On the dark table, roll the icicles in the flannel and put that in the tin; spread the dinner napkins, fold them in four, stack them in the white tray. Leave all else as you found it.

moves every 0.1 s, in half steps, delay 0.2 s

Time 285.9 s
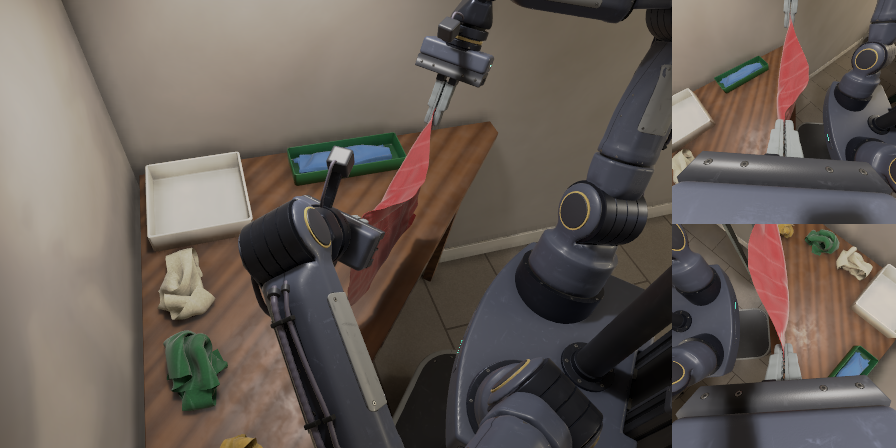C552 R545632412479591464413499549002e636584425 L513631354536567565587500451002e522617248

hold
hold
hold
hold
hold
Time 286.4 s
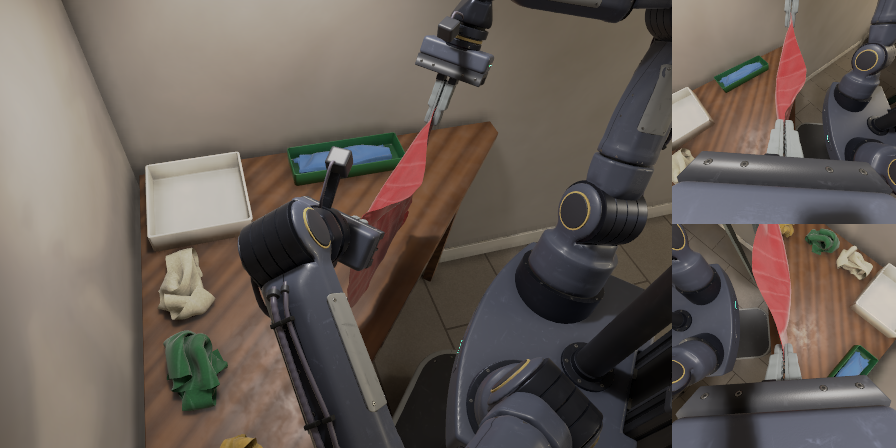C552 R545632412479591464413499549002e636584425 L513631354536567565587500451002e522617249

hold
hold
hold
hold
hold
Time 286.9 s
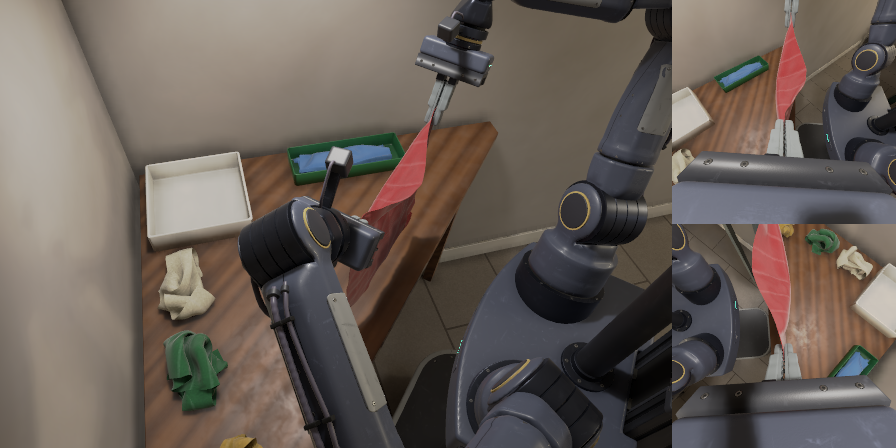C552 R545632412479591464413499549002e636584425 L513631354536567565587500451002e522617249

hold
hold
hold
hold
hold
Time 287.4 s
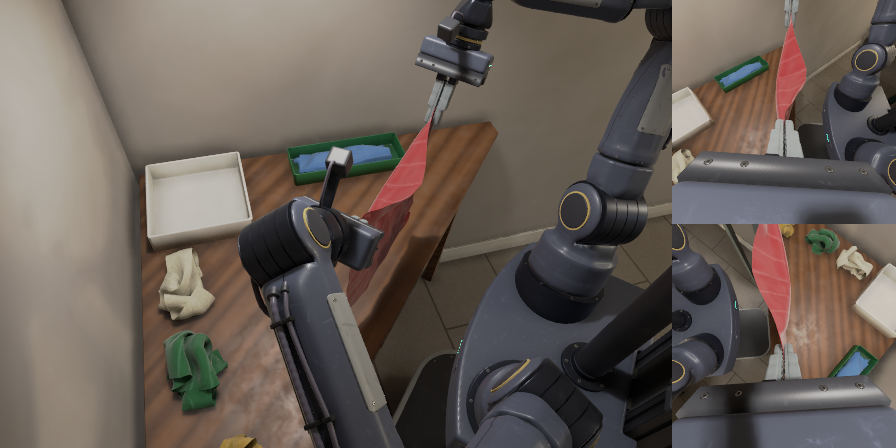C552 R545632412479591464413499549002e636584425 L513631354536567565587500451002e522617249

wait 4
R517502493502500499500 L517502490
R534506483 L533506481498500501500
R552510473505500497500e521458374 L548510471
R559512469506500494500e514464350 L554512465497500502500
R564514467505500497500 L559516462497500502500
R566526467507500496500 L565526461495500503500
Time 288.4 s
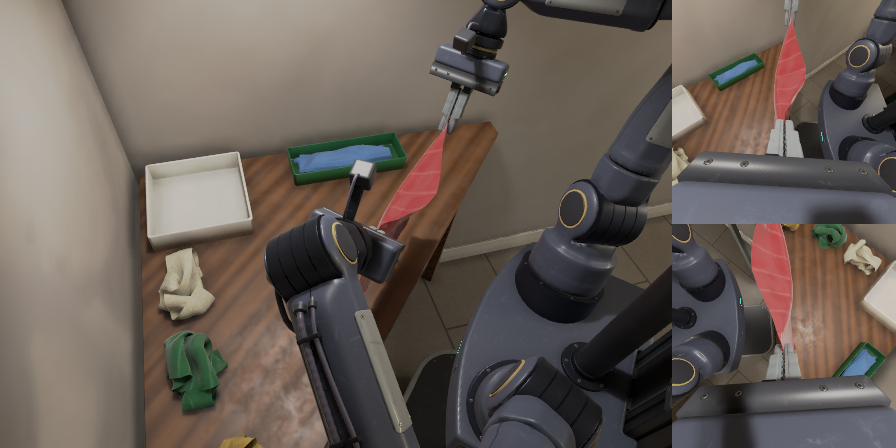C552 R553634408480592466413500549002e639578409 L520633350536568564587501451002e526618244

R563542469507498496500 L563544465494500501500
R553564475506498494500 L549566473
R533582486504500495500e507504468 L531582482497502502500
R516590496505500497500e494498497 L514588492
R507596501505500497500e486494524 L506594499497500502500
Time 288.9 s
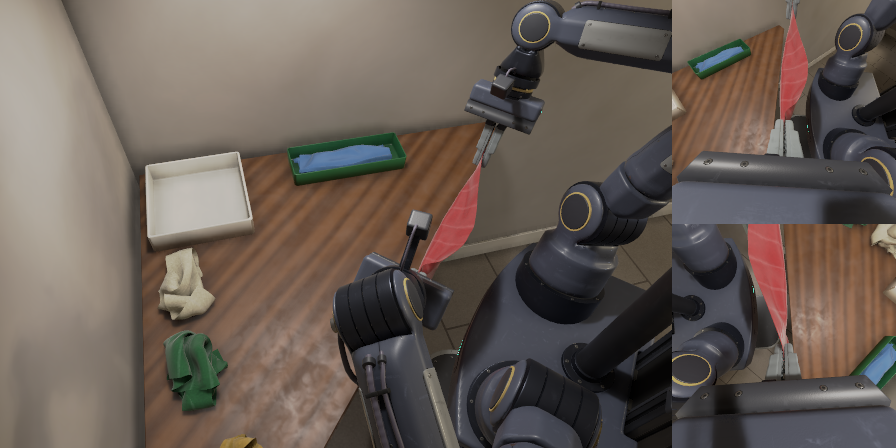C552 R569648400484595472413500549002e644577378 L536648340534571561587500451002e536626232

R503596501505500497500e483492544 L503596501
R501594502505500497500e478494563 L500594500497500502500
R500594504505500497500e475498590 L498594501
R502584503504500495500e482512636 L497580504494498501500
R497554504500500496500e501538674 L496554505493498499500
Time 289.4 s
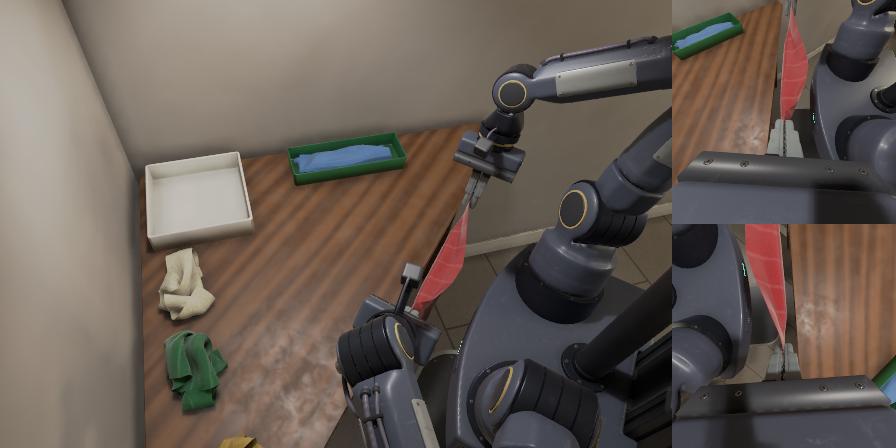C552 R569673400487596476413501549002e640575388 L536672340534573560587500450002e536632229

R492534507499502498500e505564681 L493540504492498498500
R488534507498502497500e487566645 L493536504493498495500
R488538507496502493500e463552598 L491536505489498492500
R483548510492504486500e440558593 L483546510481498487500
R477554513488506479500 L476554514476496481500
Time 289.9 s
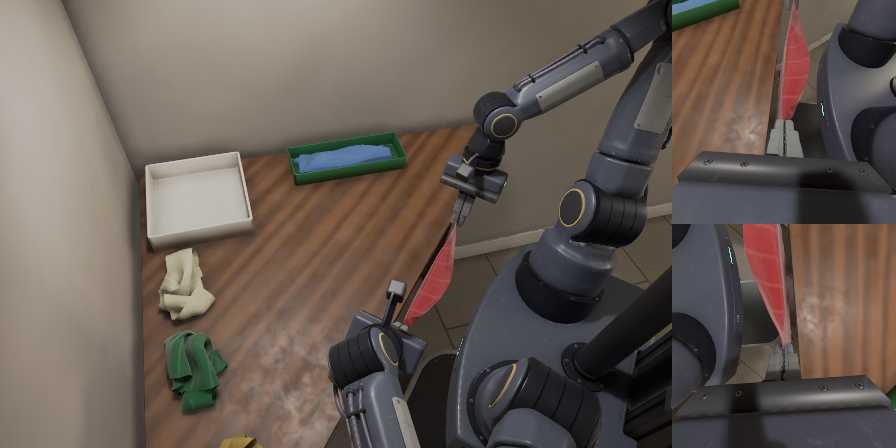C552 R567688401492596474413506550002e635589435 L534687341536576554588493452002e529634233

R473554517486506476500 L470554517473494481500
R470550519487506477500 L469548518473494481500
R466544521488506479500 L465544520473494481500
R460538523492506482500 L458540523474490482500e444522564
R453534526499508482500 L451534527473486488500e451516564
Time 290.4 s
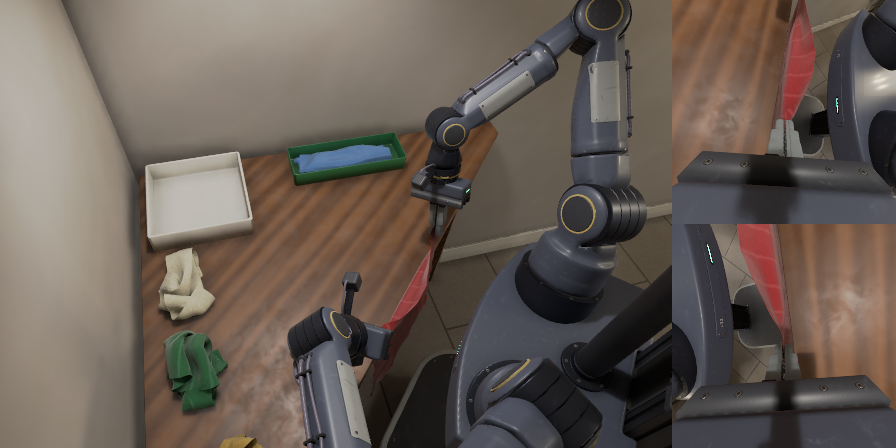C552 R559702406510592462420530552002e615608455 L525702346549579537586466461002e511635250

R449528528506512485500 L446528530472484491500e457510566
R446522530508512489500 L442522532473482492500
R442518532508512489500 L441518533474482494500
R443516534507512487500 L441516533474482494500
R444514531508512489500 L441516533474482494500
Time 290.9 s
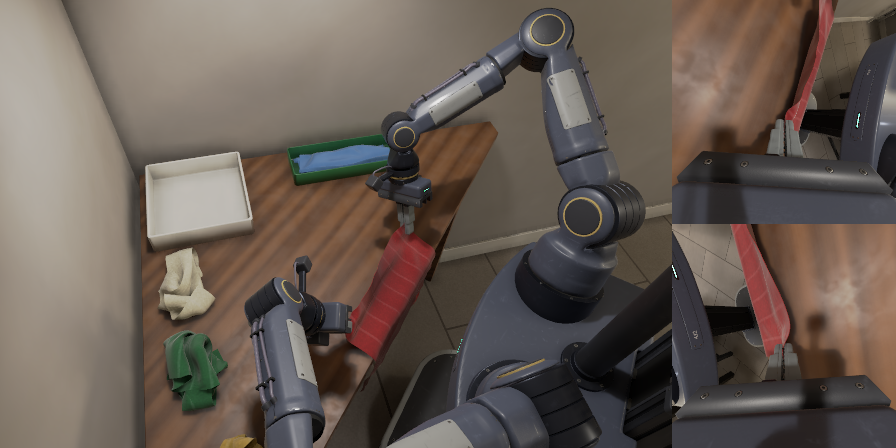C552 R545710413518591463429539560002e601617457 L511709354552581525585450483002e501638265

R446512530509510491500 L442514532476484495500
R444512531508508493500e454532491 L442512532482486496500e481522564
R444510531508506498500e461530492 L444510531488490500500e485524554
R444508531508506502500 L444510531492492502500e489522550
R446506530509506504500 L446506530495492503500
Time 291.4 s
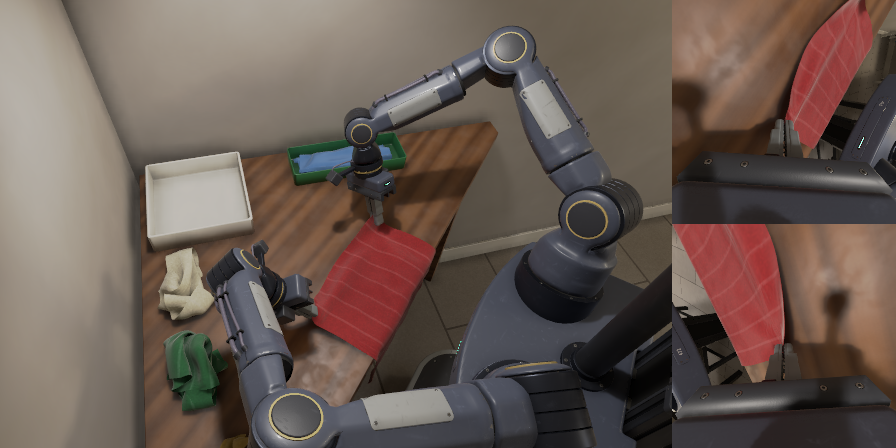C552 R530714422524591467439541568002e586625455 L495714363554583516583445507002e494641284

R448506529510504506500 L447506532495492503500
R446506530510504506500 L447506532495492503500
R444506531507506505500 L444506531495494503500
R446504530507506505500 L444506531495494503500
R447504532509504504500 L446506530493492504500
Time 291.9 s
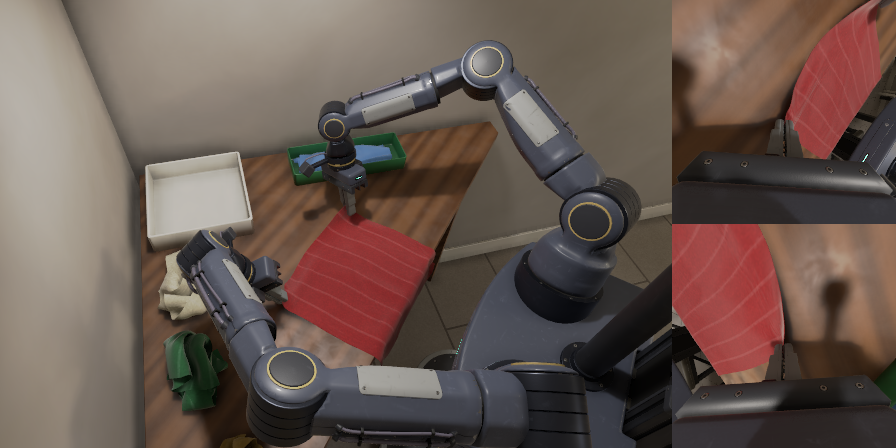C552 R512716432518595474442532575002e575632450 L477716373551585515583447517002e492647302

R451506527509504504500 L449506528496494505500
R458506523506504503500 L456506524497494504500
R467504519 L467504519497496502500
R474504515 L474504515
R476504514 L476504514
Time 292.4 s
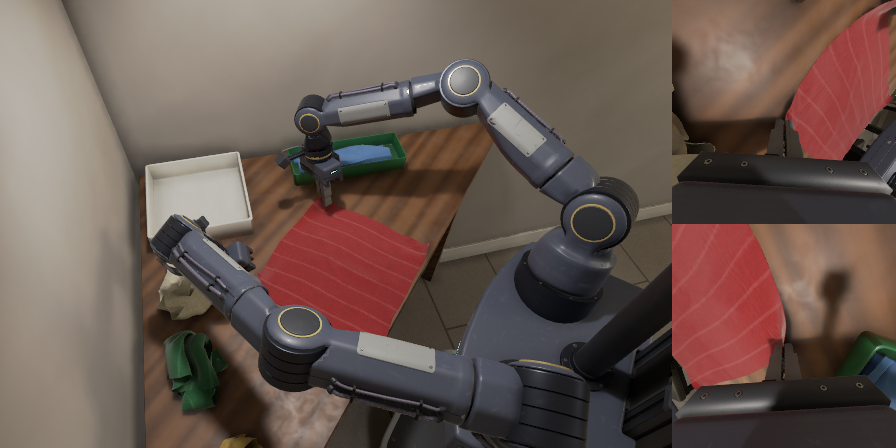C552 R500718439515596479444526578002e567637446 L465718380548586514583450523002e493653317

R483504510 L483502510
R491502505
hold
hold
L503500498
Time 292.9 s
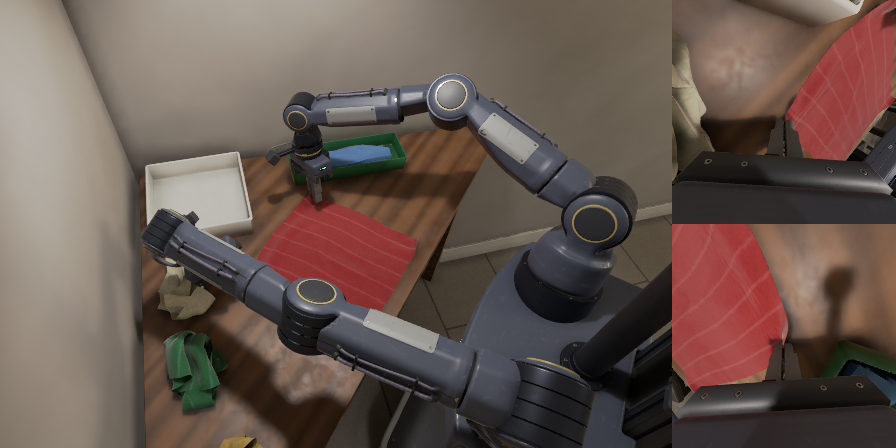C552 R495719442515596479444526578002e562643442 L460719383548587513583450523002e498660333

hold
hold
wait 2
L505498497
hold
L505496497
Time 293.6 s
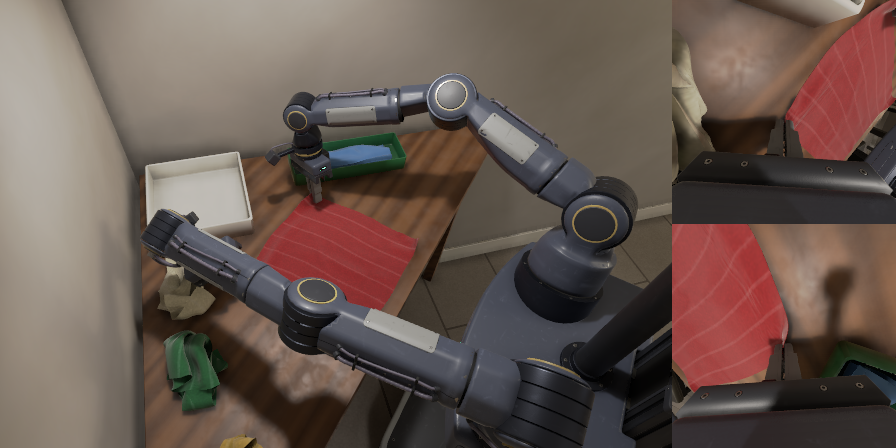C552 R495719441515597479444526578002e562643442 L460719383548587513583450524002e498660333

hold
hold
R505494497501496502500 L507492496504506500500
R509488495499492503500 L512486493510510501500
R515478494497488504500 L517476490516516500500
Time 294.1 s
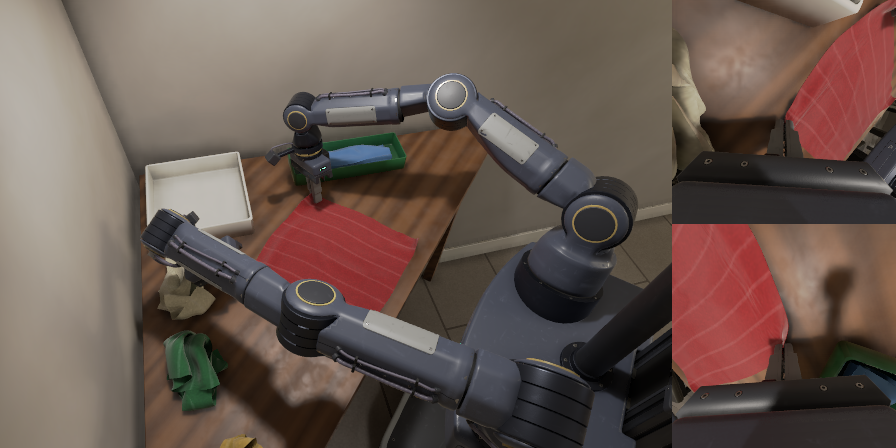C552 R495719441515597479443526578002e562642442 L460718383548587513583450523002e497659331

R518472492497486504500 L521468488521522500500
R520468491497484506500 L521466488522524499500
R521470488497484506500e523480517 L523466487525526500500
R523470487497484506500e527484519 L524468486524524502500e492486445
R525472488496486509500e531476519 L528470484523520508500e492484433
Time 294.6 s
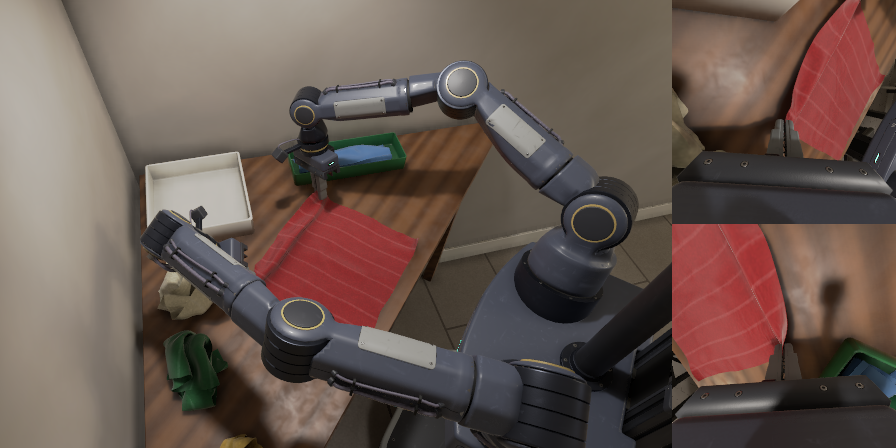C552 R499713440514597479434525571002e567636445 L464712381551584518585448501002e493652319

R527474487497488511500e538470518 L531472485524516514500
R531474485498488513500 L534470483526516518500
R531474485496488514500 L536472482526514518500
R531476485497490515500 L536474482526514518500
R532478484497490515500 L537476479526514518500
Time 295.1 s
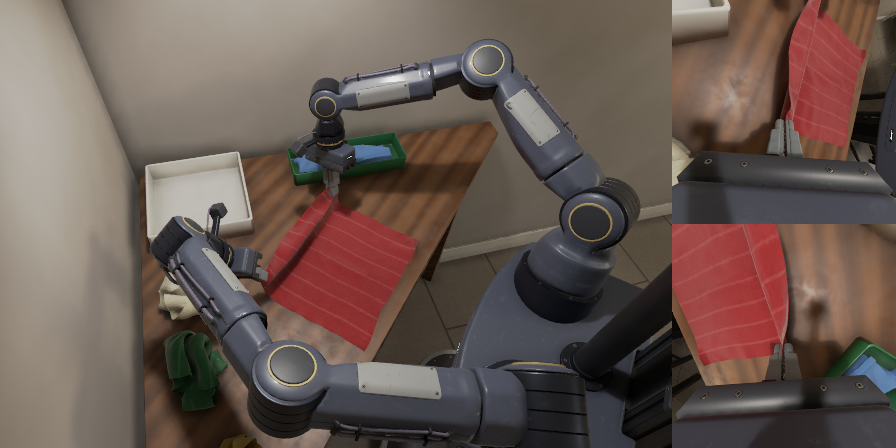C552 R506705436507597477422519560002e580627451 L472704376546584529588462471002e492644294

R534480483496488514500 L537478479526512518500
R534484483501490513500 L538482481523512521500
R534486483504490516500 L539484480521512525500
R536488482509492516500 L541488479517510527500
R538492481512492516500 L543490478514510529500
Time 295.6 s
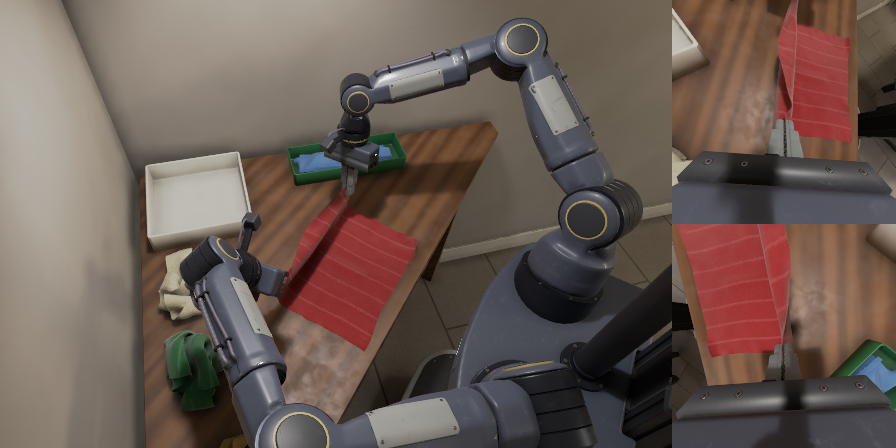C552 R514700432496597476415510552002e591620454 L481699372536583543588485456002e496639277

R538494481514492517500 L541494479512510530500e529476449
R538498481514492517500 L541498479513508532500e532480450
R538502481513492515500 L543504478513508532500
R538506481513492515500 L543506478512510530500
R539510480513490511500e525476488 L543510478508512530500
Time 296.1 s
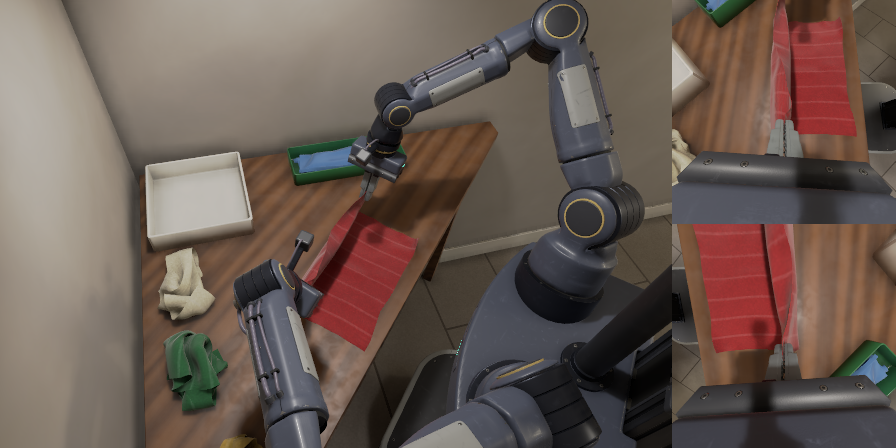C552 R525699426481597487411489544002e605607451 L493697365514583553583520447002e507630259

R539514480512488505500 L545516477503514530500
R538518481511488503500 L543520478498516529500
R539524480510488501500 L542524477496518530500
R538526481510488501500 L540528477499518531500e517458514
R536526482510486501500 L541530479498516529500e511468515
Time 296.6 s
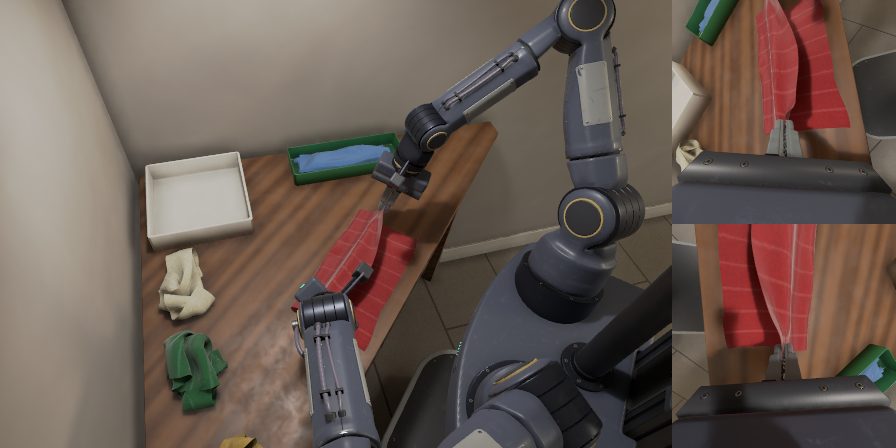C552 R535703421475597496408477533002e609601448 L505701359498583556566543438002e514619256

R531522485510488501500 L536526482498514524500e500492509
R525520488507490501500 L529522486499514519500
R519520489504492500500 L521520488499514514500
R519522489504490500500 L519522489498514513500
R518520492503490501500 L518522492497512511500
